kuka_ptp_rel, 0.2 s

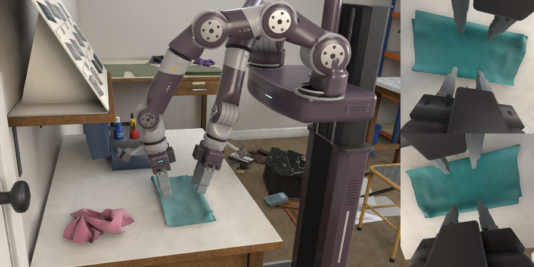R joints -52 36 70 48 -45 19 93, 364 115 41, 30 1 -95, 2 -100 0, 46. L joints -9 61 26 66 3 38 -172, 465 116 41, -20 0 -98, -2 100 0, 46. Torso joints 791. Base. Camera 612 1099 574, -23 -91 -35, -97 23 3

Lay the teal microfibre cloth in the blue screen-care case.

R: PTP_REL {A1 -0.01, A2 2.58, A3 0.56, A4 -2.73, A5 -1.12, A6 -0.44, A7 1.44}
L: PTP_REL {A1 -0.03, A2 2.39, A3 -0.25, A4 -1.78, A5 0.03, A6 -0.39, A7 -0.01}
